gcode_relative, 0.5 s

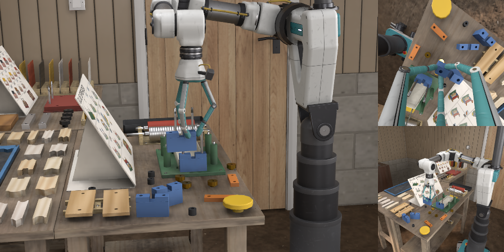R 417 172 162, 2 1 -100, 100 -2 2, 23, tips 0 -17 198, 16 9 198, -16 9 199. Base. Camera 630 1811 588, -12 -96 -24, -99 13 -2

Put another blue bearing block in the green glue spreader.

G91 G1 X-15.1 Y-108.3 Z40.0 A0.2 B-0.7 C-0.5 S8.0
